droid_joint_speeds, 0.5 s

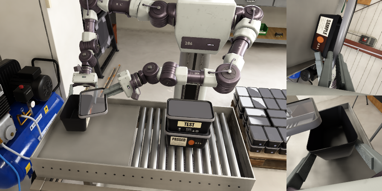R joints 46 103 -103 112 25 -1 -101, 417 -519 60, 86 12 -50, 14 -99 -1, 102. L joints 64 -13 -87 83 -15 -32 -18, 446 -401 132, 31 -88 -37, 13 -35 93, 10. Torso joints 874. Camera 1259 -102 736, -80 -13 -58, -16 99 1

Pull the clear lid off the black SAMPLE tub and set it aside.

[0.00, -0.06, 0.01, -0.13, 0.01, -0.06, 0.10, 0.38, -0.05, 0.12, 0.02, 0.17, -0.12, -0.39, 0.15, 1.00, 0.000]
